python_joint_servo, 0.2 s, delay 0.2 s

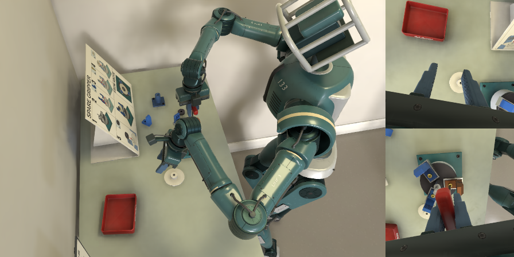R joints 100 6 -90 88 -80 91 141, 415 55 1050, 0 0 -100, -86 -52 -1, 15. L joints 79 67 -69 120 -111 88 59, 476 301 1054, 44 7 -89, 16 -99 1, 42. Torso joints 421. Base. Camera 249 908 2006, 12 -63 -77, -98 -18 -1
right.servo_j([1.746, 0.104, -1.578, 1.543, -1.399, 1.581, 2.468])
right.gripper.move(0.015)
left.servo_j([1.385, 1.164, -1.201, 2.086, -1.939, 1.542, 1.038])
left.gripper.move(0.042)
torso.move(0.421)
base.move(0.000, 0.000, 0.000)

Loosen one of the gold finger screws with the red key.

right.servo_j([1.746, 0.101, -1.582, 1.542, -1.400, 1.581, 2.491])
right.gripper.move(0.000)
